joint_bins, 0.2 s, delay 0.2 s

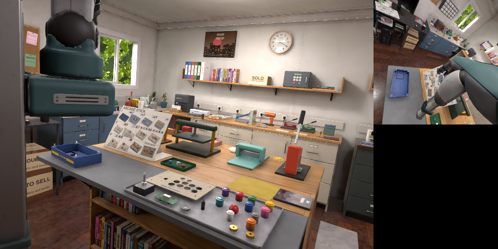R joints -70 1 109 33 1, 220 478 591, -1 0 -100, 36 93 0, 72, tips 15 -12 123, 16 105 124, 6 44 75. Torso joints 860. Base. Camera -77 -668 452, 59 79 -16, 81 -59 9

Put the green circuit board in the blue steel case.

128 128 128 128 128 190 128 128 128 128 128 128 128 128 128 128 127 128 122
